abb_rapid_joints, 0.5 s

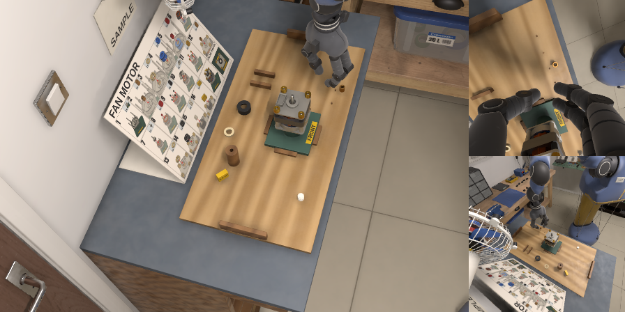R joints 13 128 -38 110 -58 29 -14, 406 -799 120, -1 4 -100, -42 91 4, 21, tips 0 -23 176, 15 21 178, -15 21 178. Torso joints 573. Base. Camera 862 11 1330, -11 -49 -87, -92 37 -10
MoveAbsJ [13.4,127.6,-38.1,110.2,-57.7,29.1,-13.8], vmax, fine, tool0;
g_MoveTo 21.4;
Set_thumb [0.0,-22.8,176.5];
Set_index [15.2,21.1,177.7];
Set_middle [-15.2,21.1,178.2];
Set_torso [573.3];
Set_base [0.0,0.0,0.0];

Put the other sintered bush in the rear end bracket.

MoveAbsJ [20.5,126.2,-48.4,115.1,-54.8,21.1,-1.1], vmax, fine, tool0;
g_MoveTo 21.9;
Set_thumb [0.0,-22.5,176.6];
Set_index [15.2,21.2,177.6];
Set_middle [-15.2,21.0,178.3];
Set_base [-0.1,0.0,0.0];
